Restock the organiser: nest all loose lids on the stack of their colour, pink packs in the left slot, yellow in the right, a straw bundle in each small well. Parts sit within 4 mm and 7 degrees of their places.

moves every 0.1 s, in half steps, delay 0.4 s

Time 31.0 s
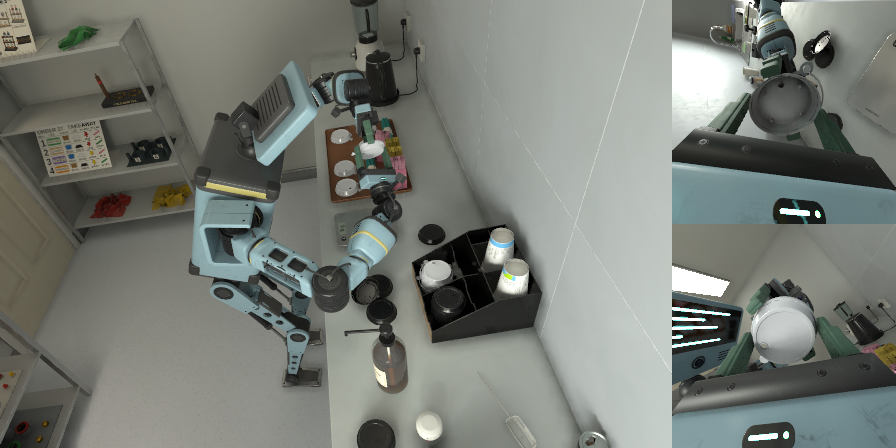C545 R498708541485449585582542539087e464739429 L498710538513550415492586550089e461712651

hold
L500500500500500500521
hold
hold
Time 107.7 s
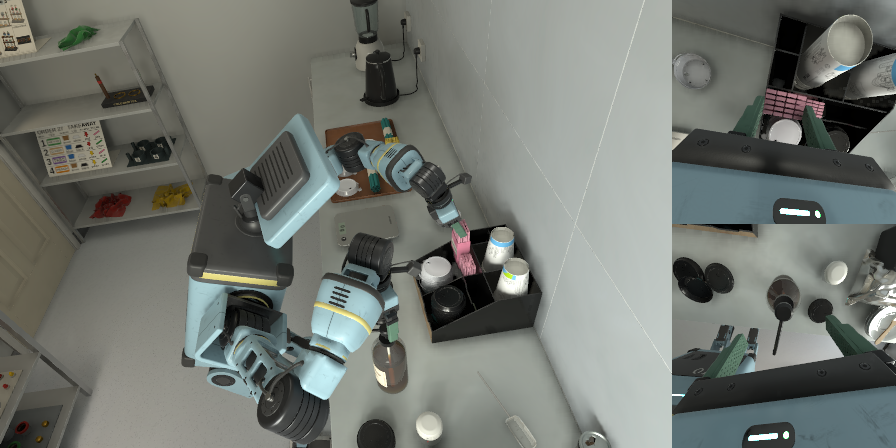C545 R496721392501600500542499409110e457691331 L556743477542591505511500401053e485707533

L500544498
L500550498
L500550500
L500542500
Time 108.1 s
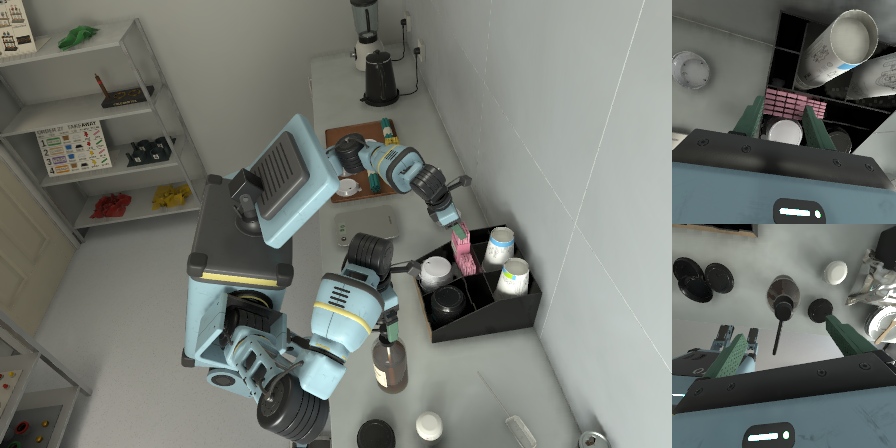C545 R496721392501600500542499409110e457691331 L556745477542591505511500401053e485708534

L500530500
L500520500
L500510500500500498510
L500502500500500498509
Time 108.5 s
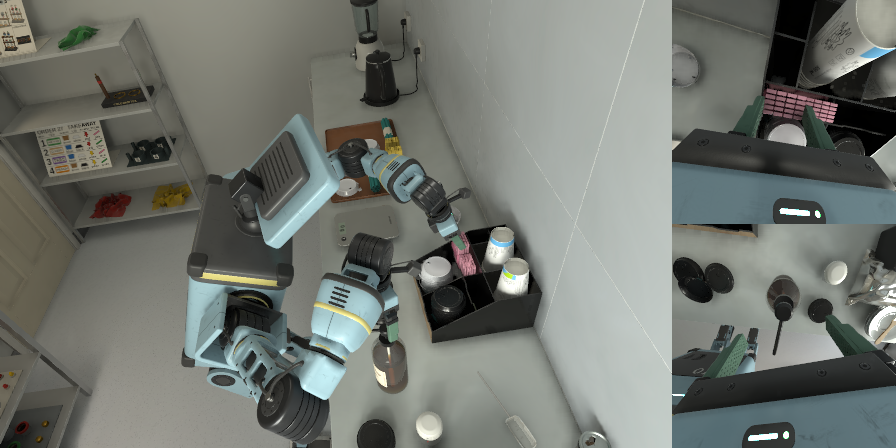C545 R496721392501600500542499409110e457691331 L556756477542591505511500401053e486713535

hold
hold
hold
hold
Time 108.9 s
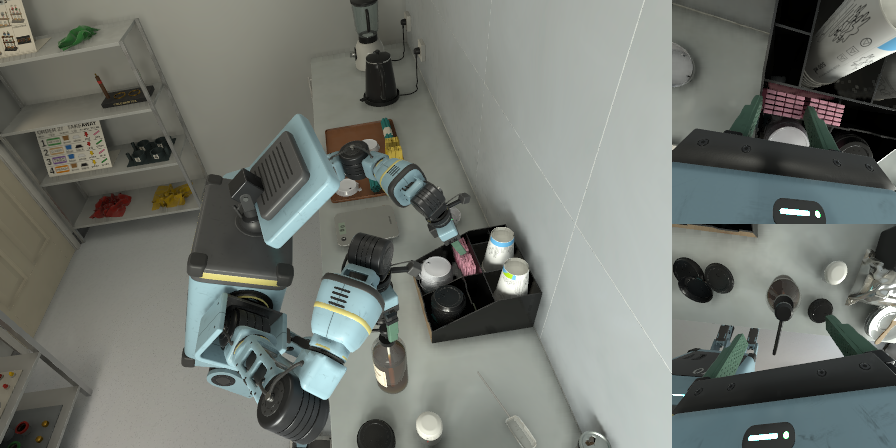C545 R496721392501600500542499409110e457691331 L556760477542590505511500401063e486716536

L498492500
L494482501498500502500e498486504
L484478514e494484519
L473478531498498504500e488486539
L456488556495494506500e479492566
L444500576495492508500e471498583
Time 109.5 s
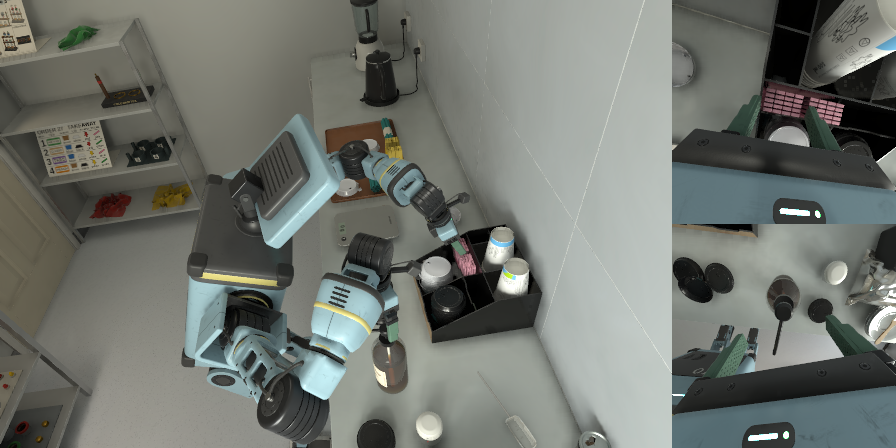C545 R496721392501600500542499409110e457691331 L556759477542591505511500401062e486716536

L434514592495490512500
L429520599495488512506
L434526608495488512500
L444528613495488512514e436518594
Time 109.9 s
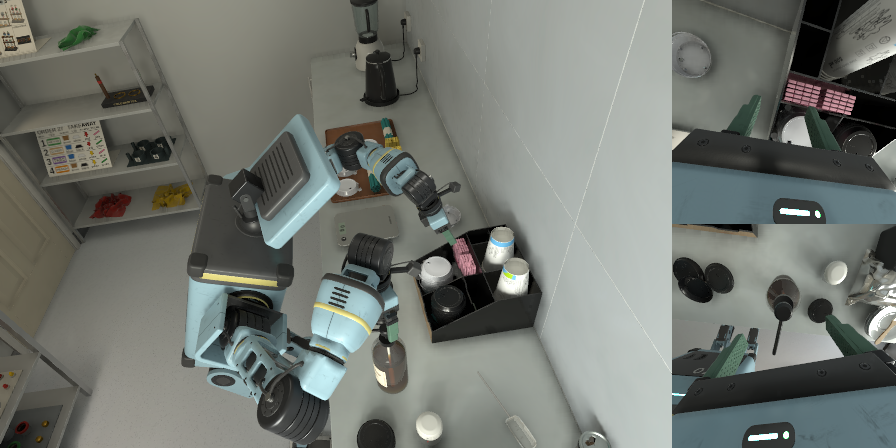C545 R496721392501600500542499409110e457692331 L548755486539592504514498401062e483713544

L454530616495488514500e435516582
L463528619495486514508e434520573
L465528621495486514500e431520567
L465522619497488512508e429516559
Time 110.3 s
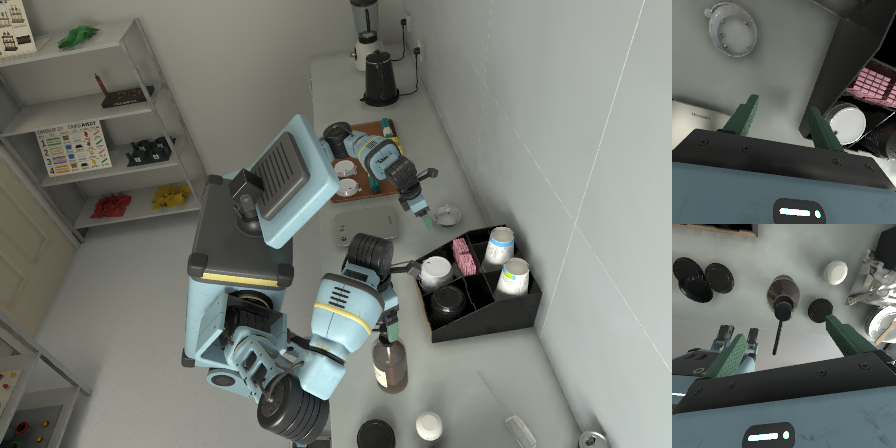C545 R496721392501600500542499409110e457692331 L535759508532595503523495403075e473716566

L459522618497488510500e428516553
L453524618497488510508e424514548
L446522615497490510500
L438520610499490510507
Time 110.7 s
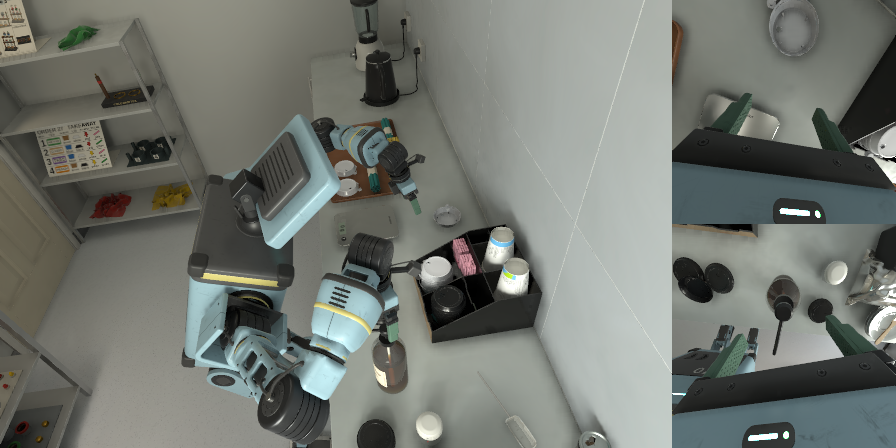C545 R496721392501600500542499409110e458692331 L527765534523597502532494406092e458720583

L427522603499488510500
L419520596499490510500
L412518587499490510500
L403520580499490510500
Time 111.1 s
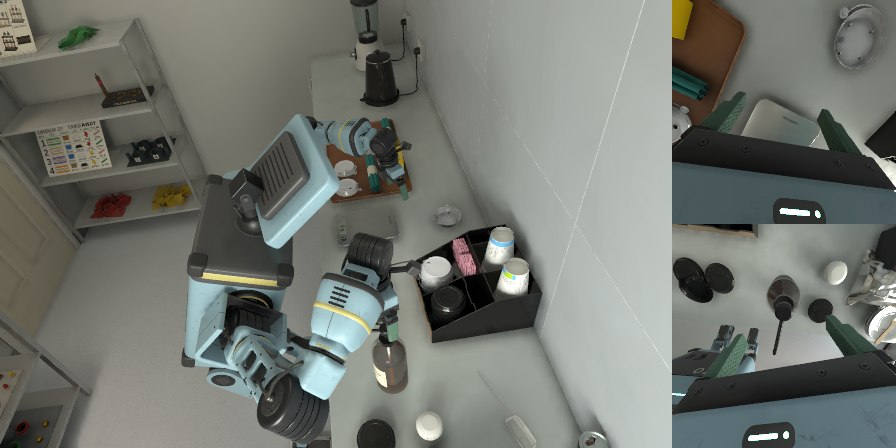C545 R496721392501600500542499409110e457691331 L516770559516599501540494409107e441723594

L396520571499490510500
L395520563499488510500
L402518552499490508500
L413514541499492508500
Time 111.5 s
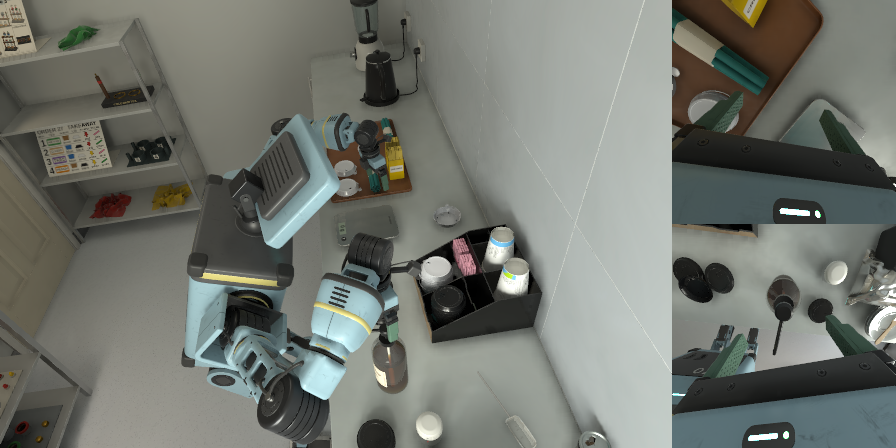C545 R496721392501600500542499409110e457692331 L498775580508600501548496412108e421726601

L437510527499494506500e446506496
L460508518500496504500e466510496
L483504508
hold
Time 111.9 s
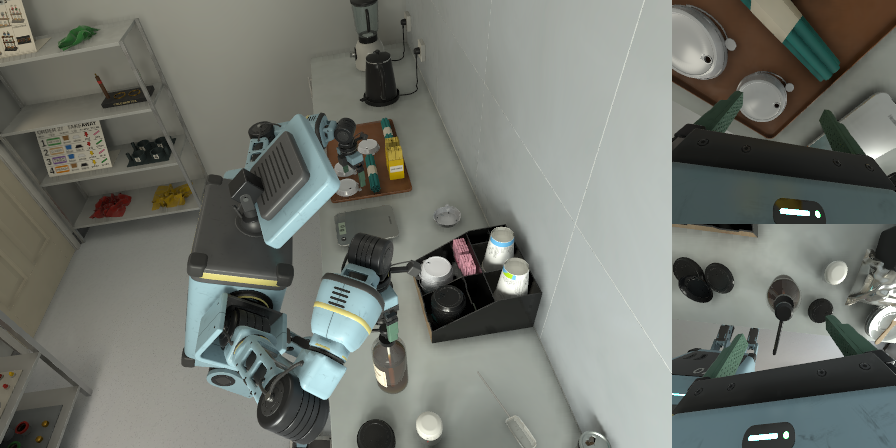C545 R496721392501600500542499409110e457692331 L476779593503600500554499416108e400728602

hold
hold
hold
L500508500500500500497
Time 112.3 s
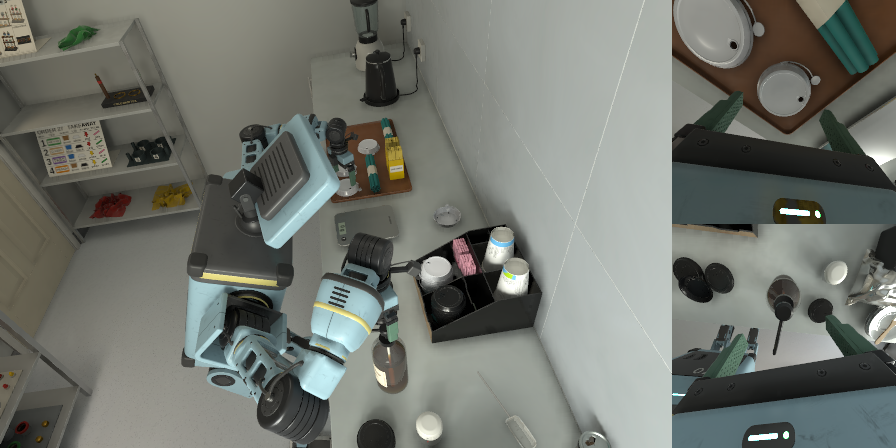C545 R496721392501600500542499409110e457692331 L468780596500600500556500417108e391729601

L500516500500500500496
L500526502
L500534502
L500540502500498500500
L500540500
L500532500
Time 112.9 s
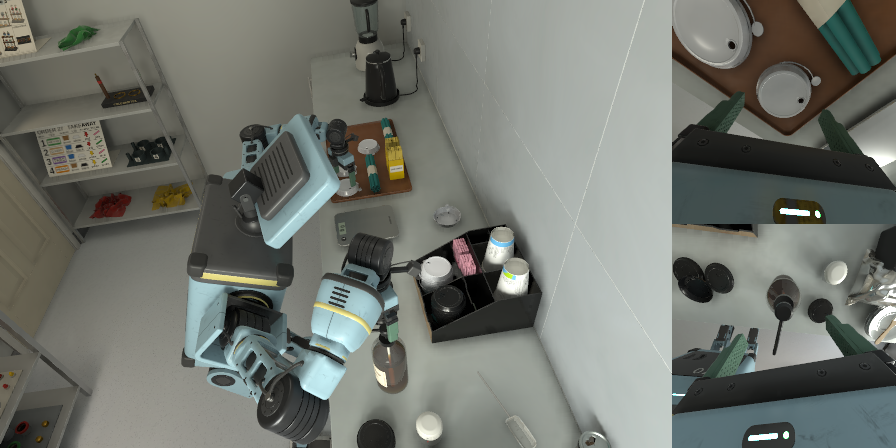C545 R496721392501600500542499409110e457692331 L468782596500600500556500417104e391729601

L500522500
L500514500
L500510500
hold
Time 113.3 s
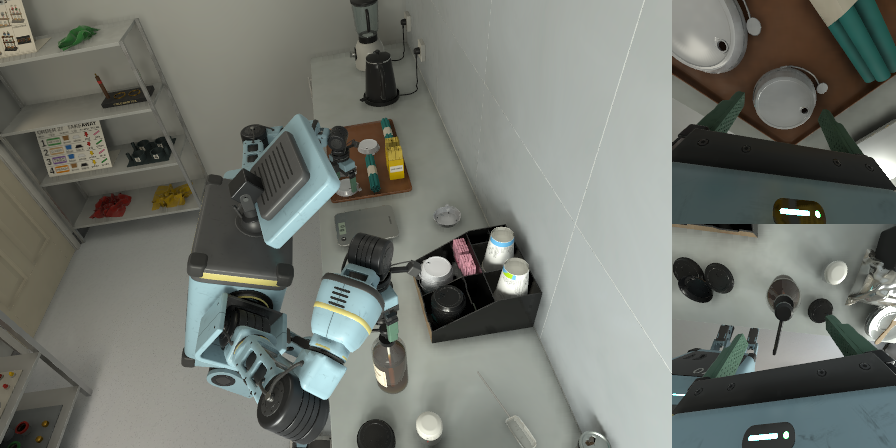C545 R496721392501600500542499409110e457692331 L468790597500600500557500418104e391729601

hold
L500500500500500500497
L500500500500500500496
hold
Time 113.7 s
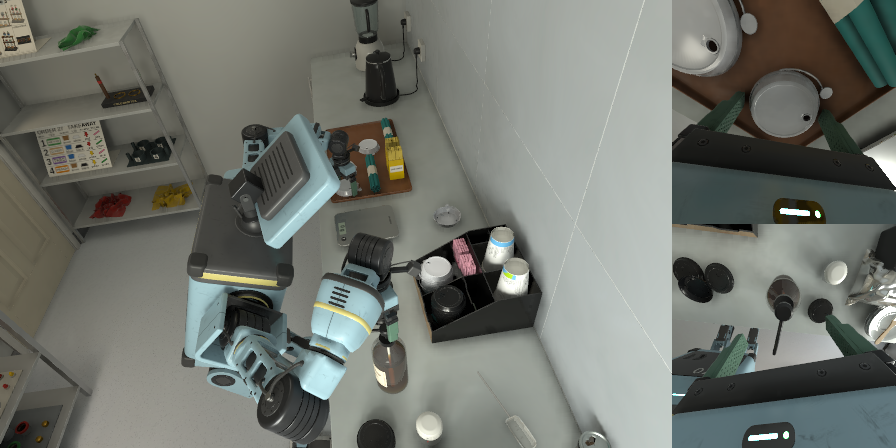C545 R496721392501600500542499409110e457692331 L468793597500600500557500418104e392729601

L500500500500500500497
hold
L500500500500500500497
hold
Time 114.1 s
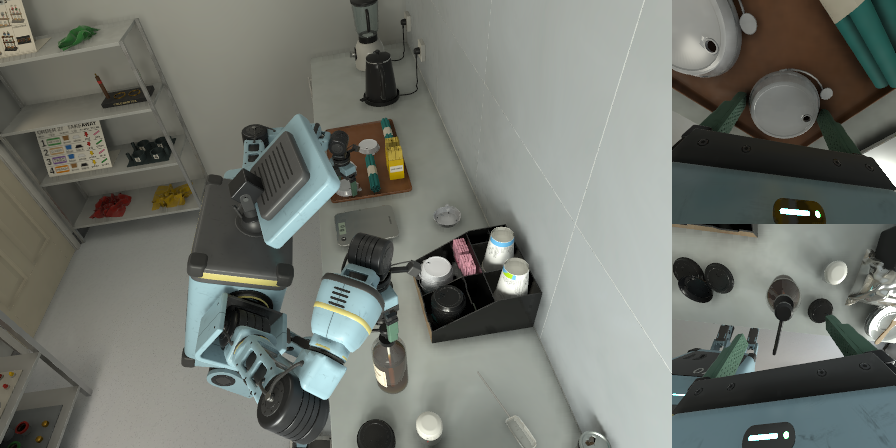C545 R496721392501600500542499409110e457692331 L469794597500600500557500418100e392729601

hold
hold
L500500500500500500497
L500500500500500500496
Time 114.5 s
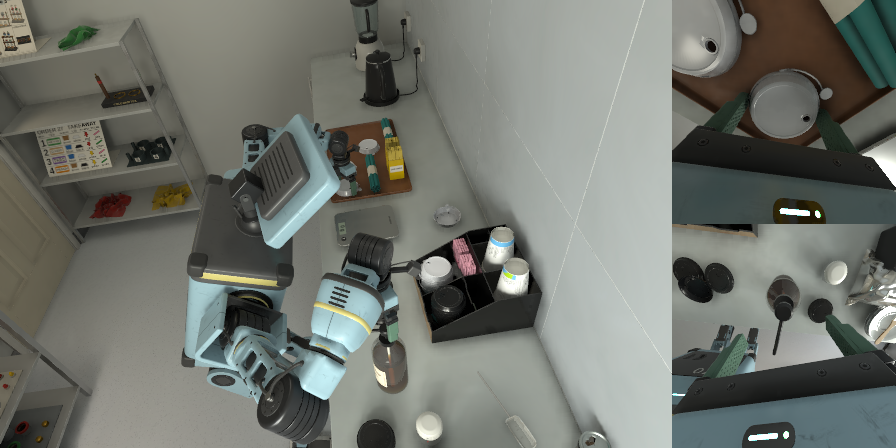C545 R496721392501600500542499409110e457692331 L469794597500600500557500418095e392729601

hold
hold
hold
hold
hold
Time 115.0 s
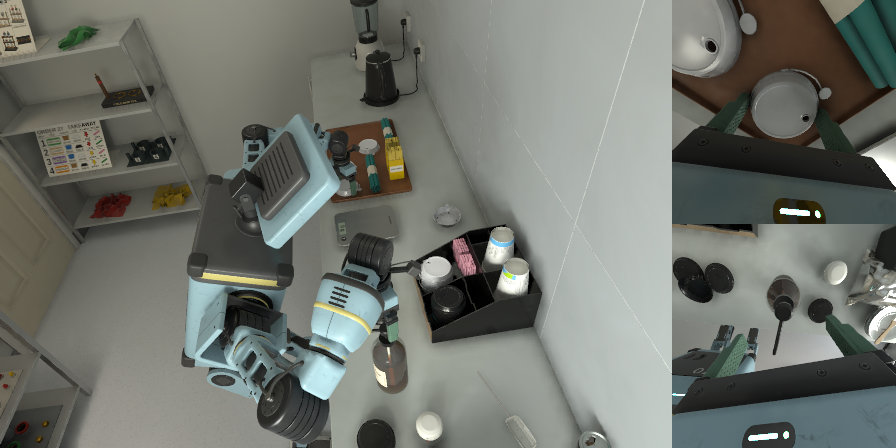C545 R496721392501600500542499409110e457692331 L469794597500600500557500418091e392729601

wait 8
L500492500
L502482500500502500500
L513466495500508500500
L528454487500516500500
L551448475500530500500
L570450461500542500500
L586458447500552500500
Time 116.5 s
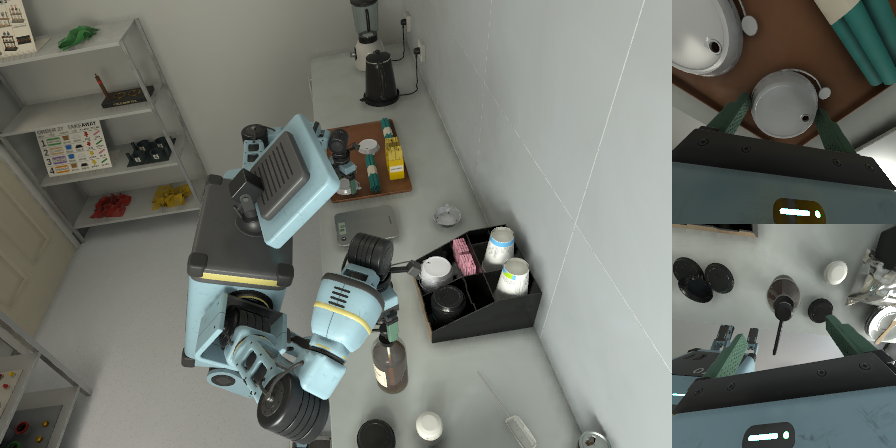C545 R496721392501600500542499409110e457692331 L469791597500600500556500417091e392729601

L596466434500558500500
L593474421500560500500
L584480412500560500500e607486481
L573484401500560500500e597482476
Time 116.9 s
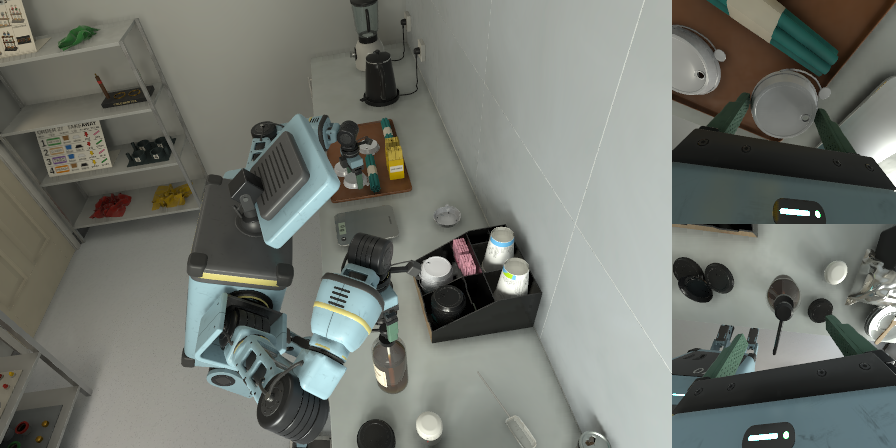C545 R496721392501600499542499409110e457691331 L481780590500600500533500406091e402728602

L564484394500560498500
L552484387500560498500
L542482384500560500500
L535484383500562500500
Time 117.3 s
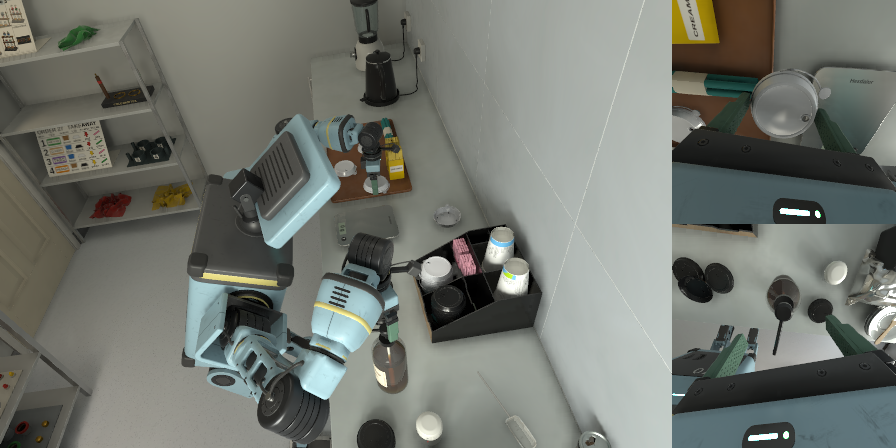C545 R496721392501600499542499409110e458692331 L500775572499600500488500401091e425726600

L529484382500562500500e578488450
L520482385500562500500e570486449
L516482387498562500500e566484445
L514484391498562500500e563486440
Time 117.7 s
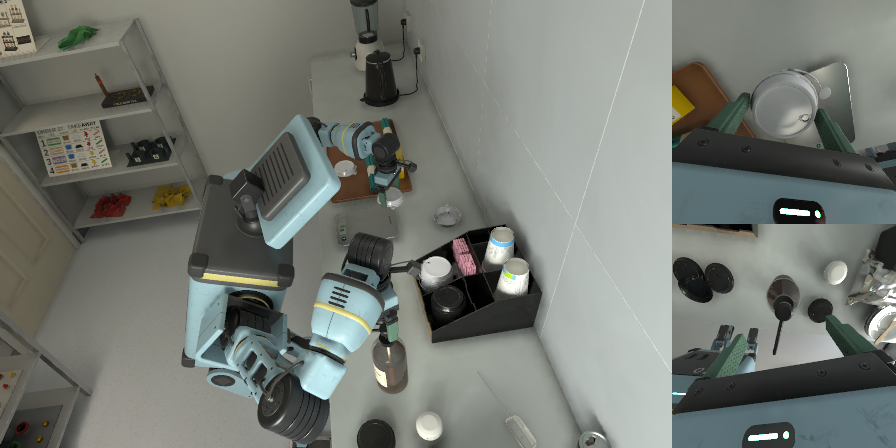C545 R496721392501600499542499409110e458692331 L511771547499600500445500416091e445723592

L517482393500564498500
L525484398500564498500
L535484401500562500500
L545482400500562500500
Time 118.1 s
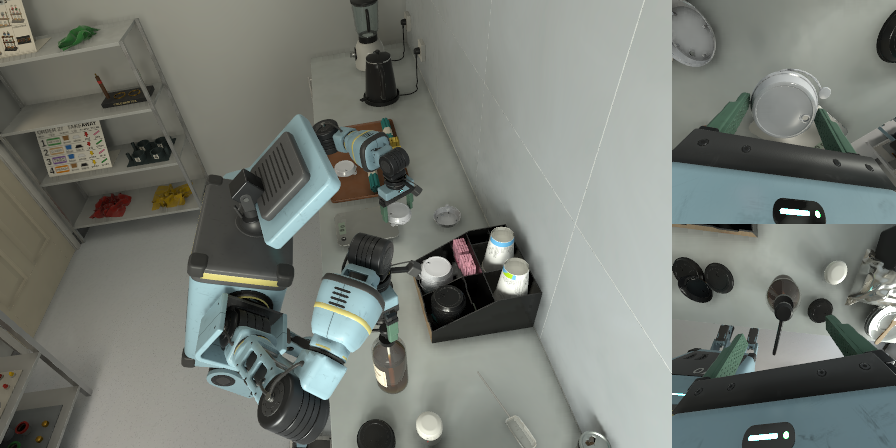C545 R496721392501600499542499409110e458692331 L515767522499600500413499451091e461721580

L551482399500564500500e553486401
L553486401500564498500e545486398
L554490403500562498500e537490393
L549498413500556498500
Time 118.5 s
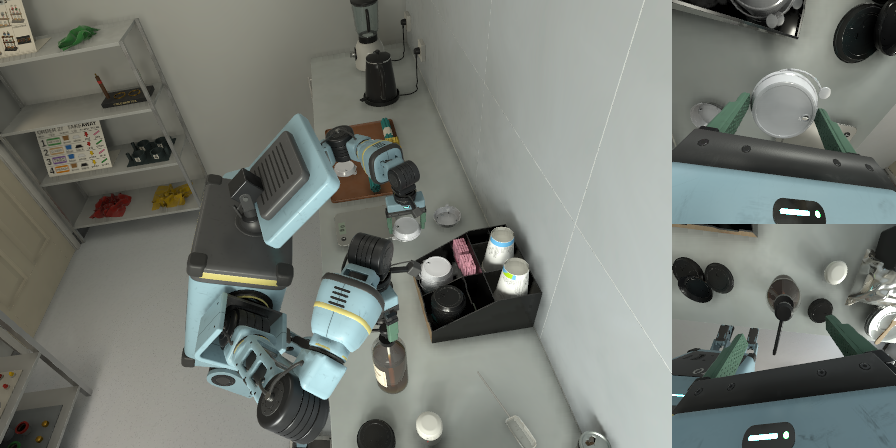C545 R496721392501600499542499409110e457691331 L521763499499600500400499497091e474719564

L542504426500548498500
L530508449498534500500
L519506470498520500500
L511504487500510498500
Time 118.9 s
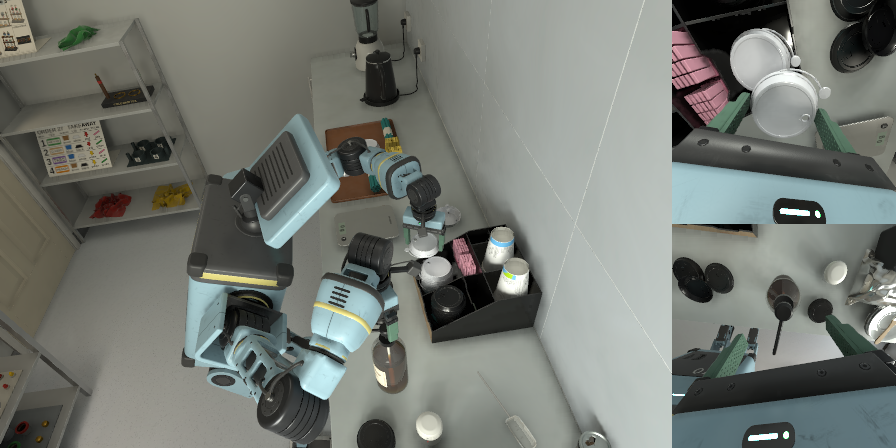C545 R496721392501600499542499409110e457691331 L532761478499600501410499543091e485716541

hold
hold
hold
hold
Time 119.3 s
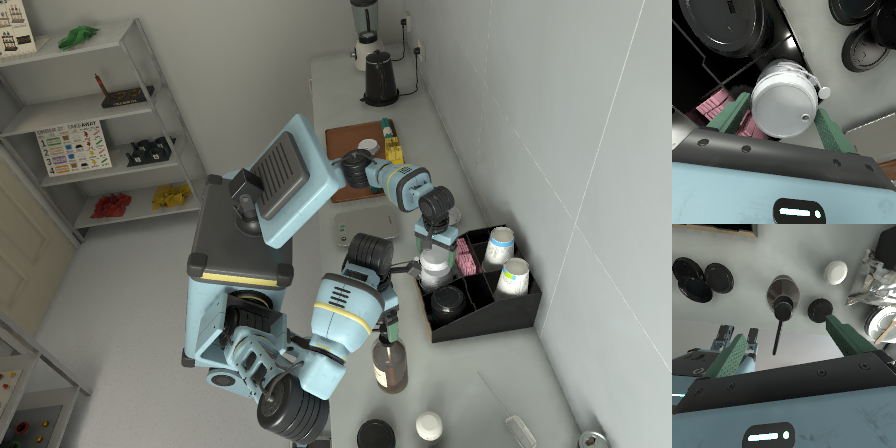C545 R496721392501600499542499409110e457691331 L537762467499600500422499563091e488717526

L500506500
L500516500
L500526502
L500532502500498500500
L500534500
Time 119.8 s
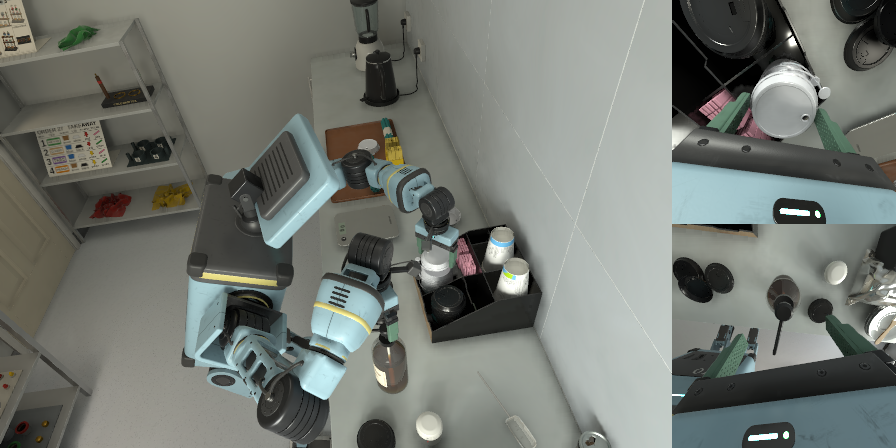C545 R496721392501600500542499409110e457691331 L538762467500600500422500563091e488717525

L500532500
L500526500
L500520500
L500510500
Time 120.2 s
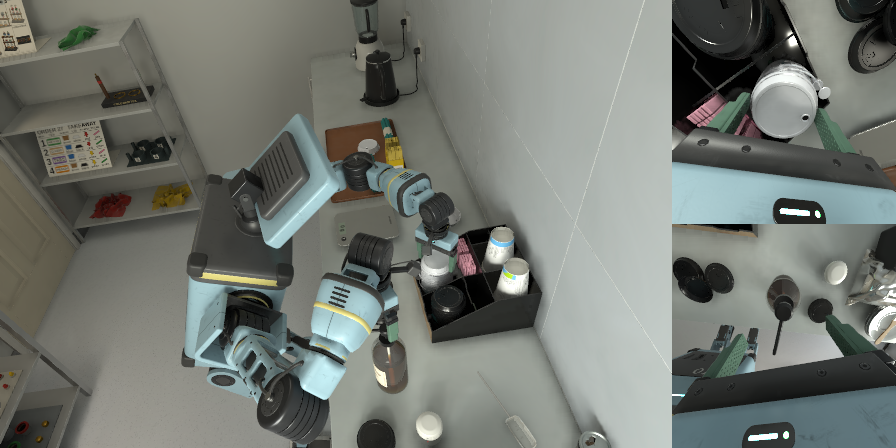C545 R496721392501600500542499409110e457691331 L538768467500600500422500562091e488720526

L500506500498500500511
L500504500
L500502500500500500500
hold
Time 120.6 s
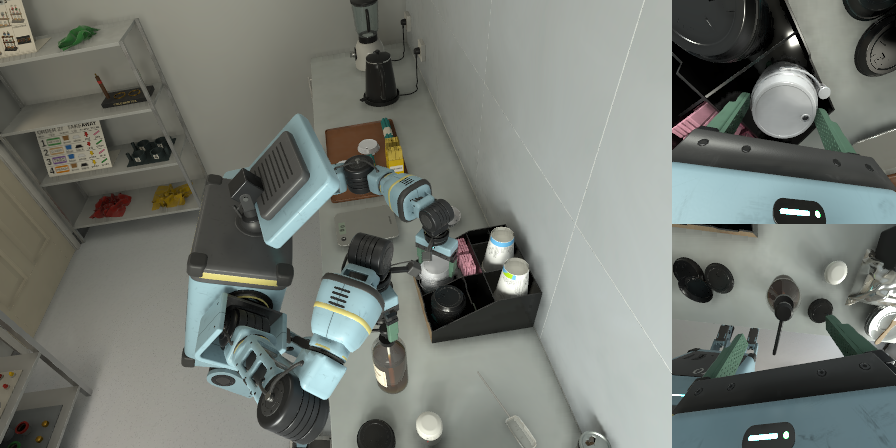C545 R496721392501600500542499409110e457691331 L538773467500600500422500562091e488723527

L500500500
hold
hold
L500500502
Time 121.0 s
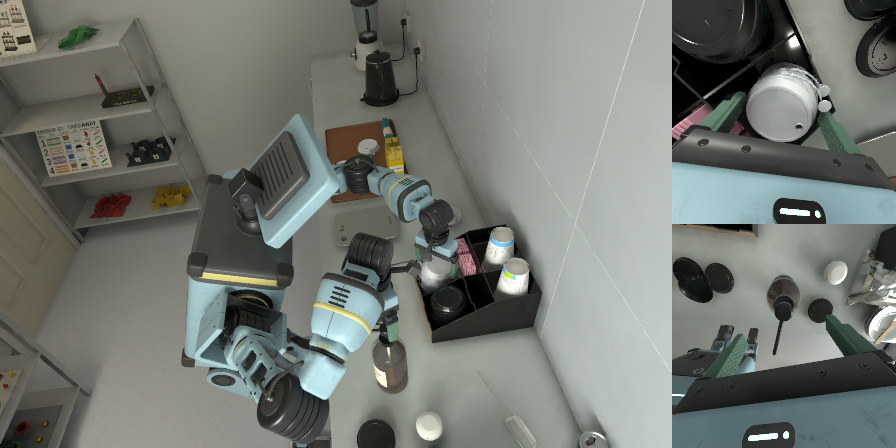C545 R496721392501600500542499409110e457691331 L538774467500600500422500562102e488724527

L500500504502500500497
L500500504502500500496
L500500500500500500500
L500500500500500500497
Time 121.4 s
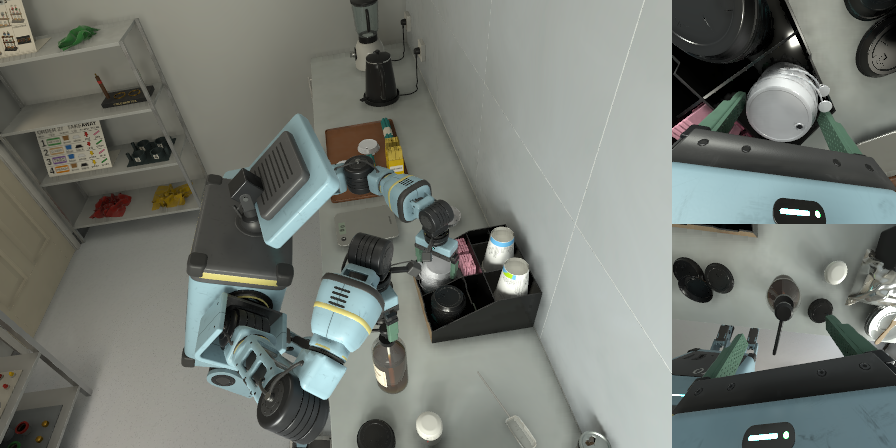C545 R496721392501600500542499409110e457691331 L538774467500600500422500562102e488724527

hold
L500500500500500500497
hold
hold
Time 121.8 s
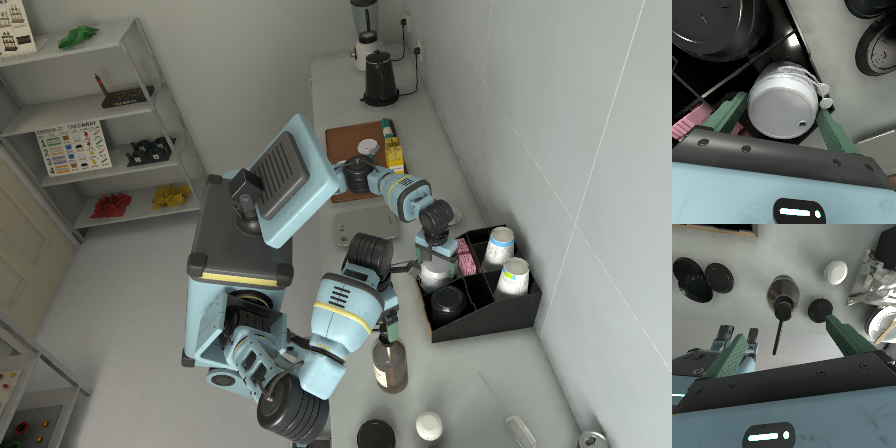C545 R496721392501600500542499409110e457691331 L538774468500600500422500562094e488724527

hold
hold
hold
L500500500500500500497
L500500500500500500496
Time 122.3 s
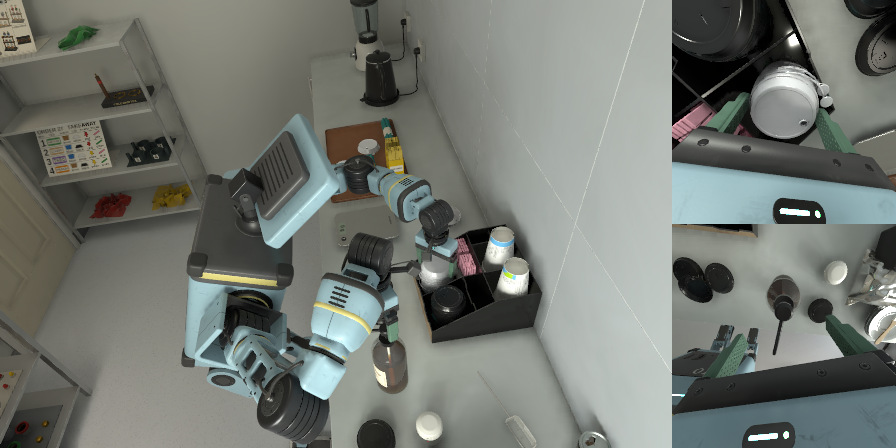C545 R496721392501600500542499409110e457691331 L538774468500600500422500562092e488724527

L500500500500500500509
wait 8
L500496500e500490500
L500492500
L500488500500500498500
L500488498502500496500
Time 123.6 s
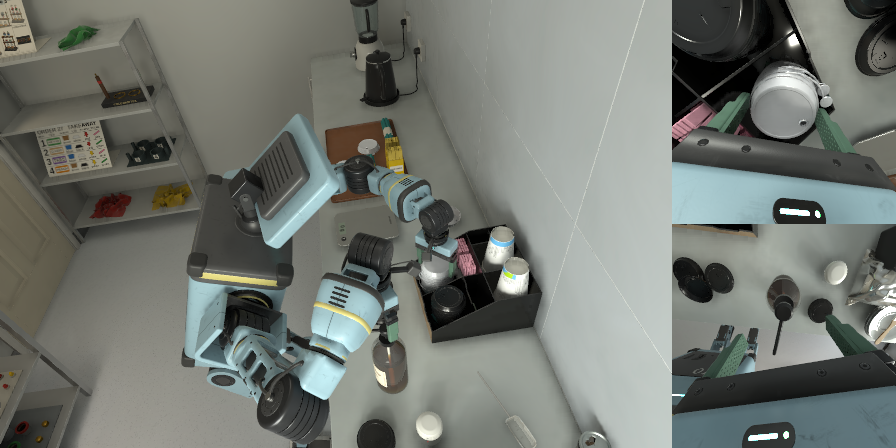C545 R496721392501600500542499409110e457691331 L538774468500600500422500562091e488724527

L500492498505500494500
L498498496505500494500
L498506498505500494500
L500510498
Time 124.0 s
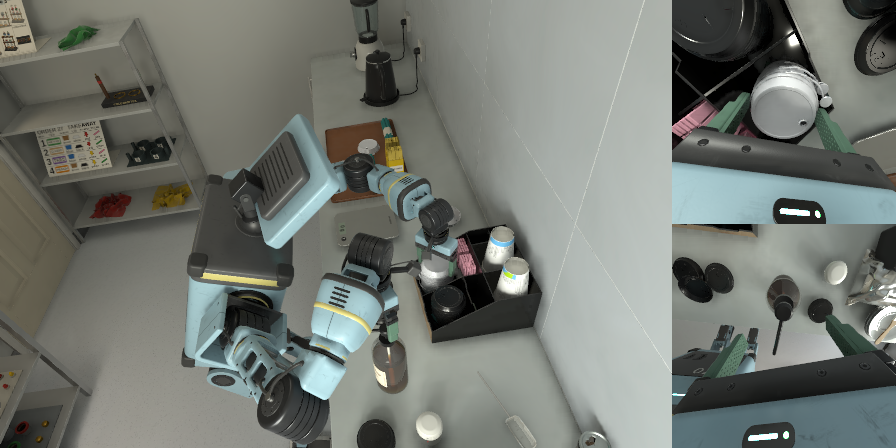C545 R496721392501600500542499409110e457692331 L538772468501600500422500562091e488722527

L500512500502500498497
L500512500500500498496
L500510500500500500509
L500506500500500500513
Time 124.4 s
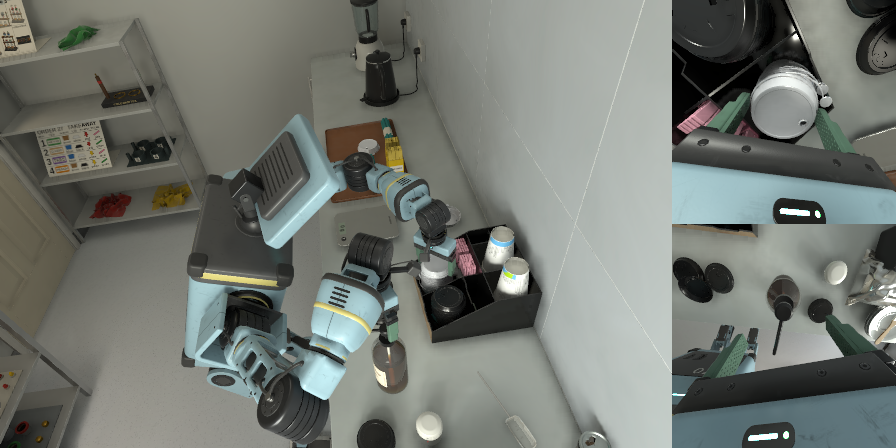C545 R496721392501600500542499409110e457692331 L538772467505600504422501562091e488721527

L500504500
hold
hold
hold
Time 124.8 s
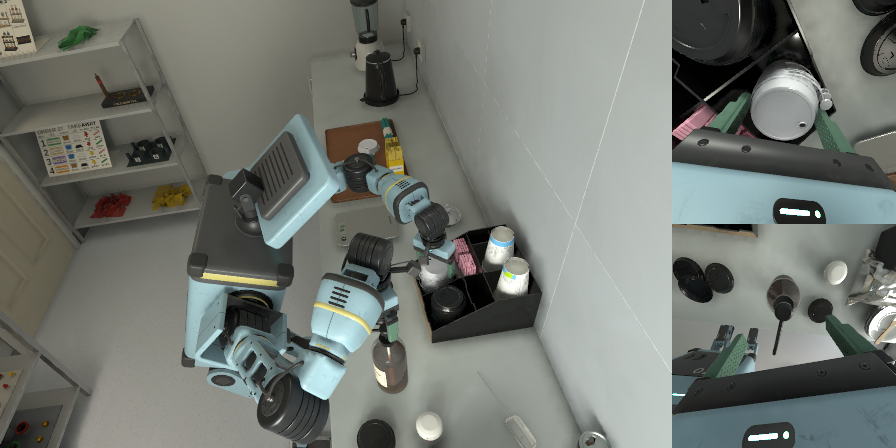C545 R496721392501600500542499409110e457692331 L538774467506600505422502562089e488722527

hold
L500492500
L500482502
L495470512500494500500
L487462527500488500500
L476458552498478500500
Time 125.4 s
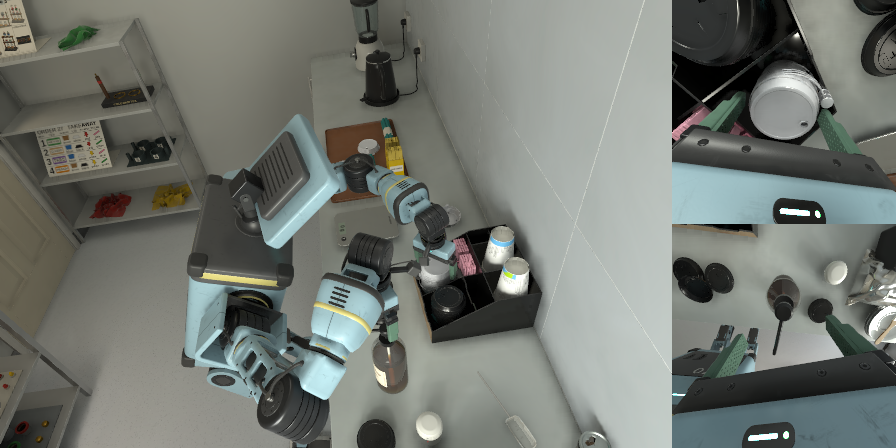C545 R496721392501600500542499409110e457692331 L538774467506600505422502562102e488722527

L464464575496468500500e481478582
L456476596496460500500e469486605
L450488609496454500500e460494610
L448500615496450502500e450504613
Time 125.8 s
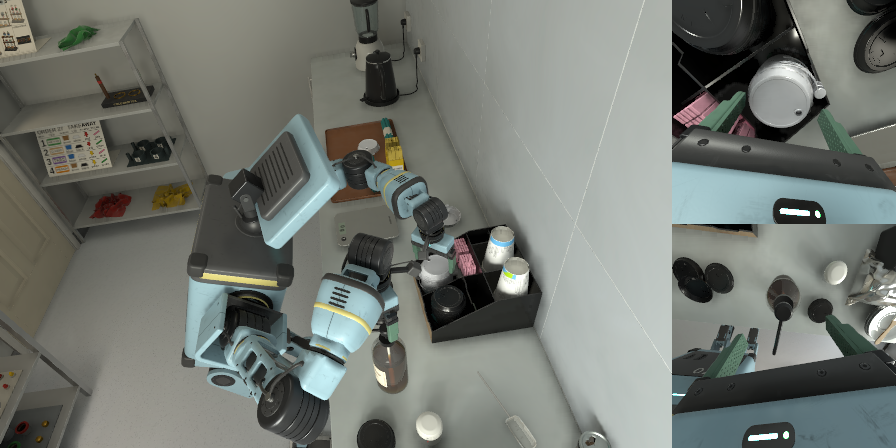C545 R496721392501600500542499409110e457692331 L536769470506600505419502559102e487719530

L450508615496450502500e442508607
L456514616498450502500e437512598
L463516621498450502503e432512589
L473518624498450502500e429514581
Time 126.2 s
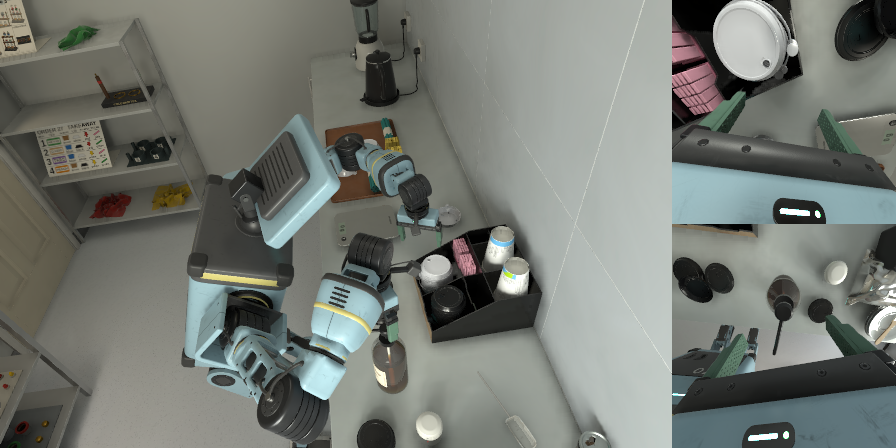C545 R496721392501600500542499409110e457692331 L528763490506600504406504533102e481717551

L481514625496450500500e426514573
L479516622498452500500e425514564
L477514622498452502500e426512556
L469514621498454502500e420510552
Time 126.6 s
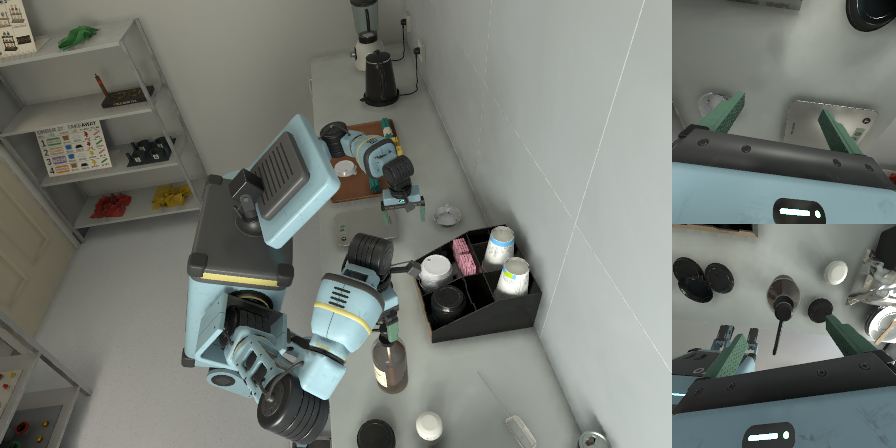C545 R496721392501600500542499409110e457692331 L518765515504600503400505496105e467719574

L463514619498456500500
L455512618500456500500
L446516615500456502504
L440512610498454500500
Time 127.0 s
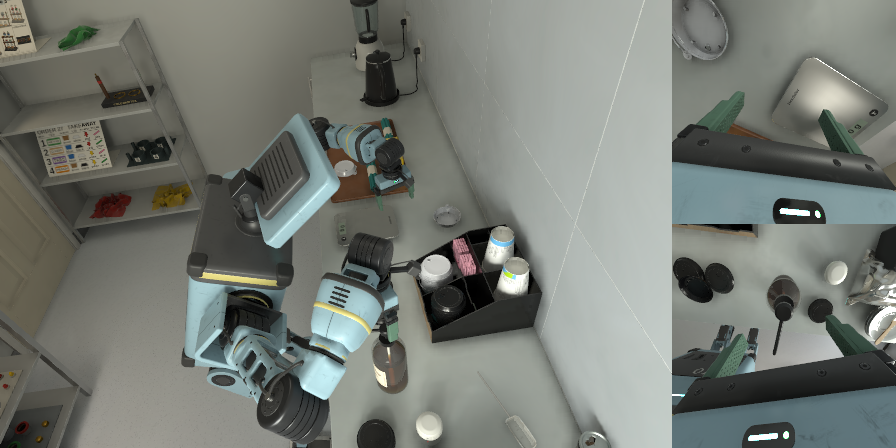C545 R496721392501600500542499409110e457692331 L514769542503600502409504460105e451722588

L435514606498454500505
L427514603500454502500
L421514598500454502500
L422514594498452500500
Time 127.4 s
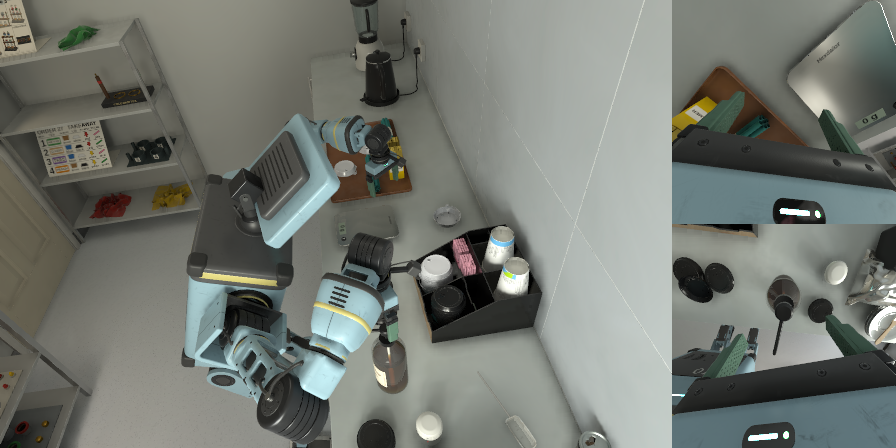C545 R496721392501600500542499409110e457691331 L504772568502600502427503432105e432725598

L421516596498450500500
L427516603500450502500
L437516604500452502500e450506499
L447512597500456502500e466508498
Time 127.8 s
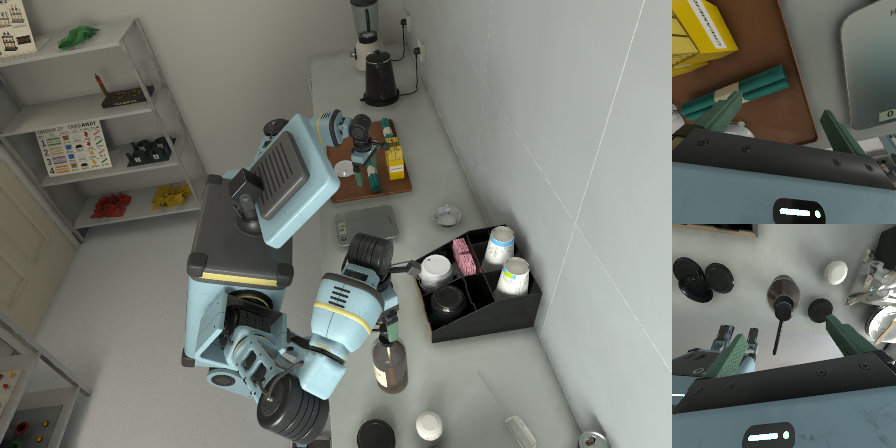C545 R496721392501600500542499409110e457691331 L489775591501600501455502411110e412727602

L459510584500462500500e480506500
L473508562500474500500
L482506540500484500500
L492502519
